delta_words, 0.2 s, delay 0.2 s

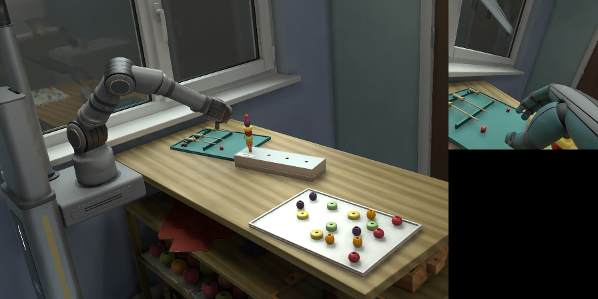R -82 583 1719, -24 81 54, 58 -32 75, 29, tips 13 18 104, 20 61 105, 5 60 105. Base. Camera 746, -5 37 93, 99 12 0

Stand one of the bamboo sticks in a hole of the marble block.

R left 18 down 38 away 109 ccw 2 tipleft 10 open 1t500500500i500500499m500500500 B500500500
